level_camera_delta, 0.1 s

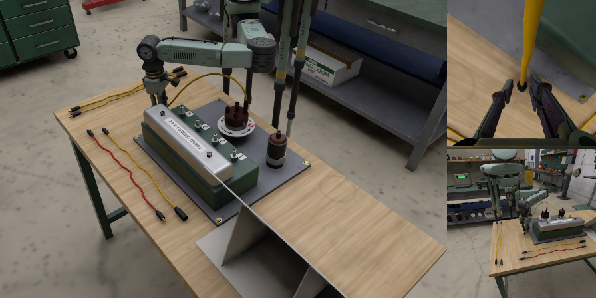R -216 822 1117, 8 100 -3, -29 0 -96, 32. Base. Camera 864, 1 67 74, 100 -1 0

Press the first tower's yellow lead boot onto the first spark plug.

R500502499500500500500
